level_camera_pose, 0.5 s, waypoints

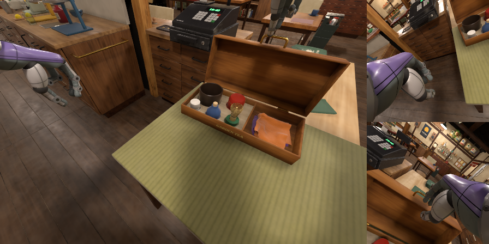R 256 116 468, 17 95 26, 53 -31 79, 22, tips 15 28 124, 24 65 125, 7 65 125, -10 40 66. L -284 215 279, 0 100 0, -22 0 -98, 22, tips 15 -28 124, 24 -65 125, 7 -65 125, -10 -41 66. Base. Head 3 48. Camera 438, 0 74 67, 100 0 0
R564529367517595526553469579022t500500500i500500500m500500500r500500500 L429554320500600500478500402022t500500500i500500500m500500500r500500500 B500500500 E500500

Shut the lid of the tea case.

R578535388517595525553469579022i500501500r500501500 L429554320500600500478500402023r500500499
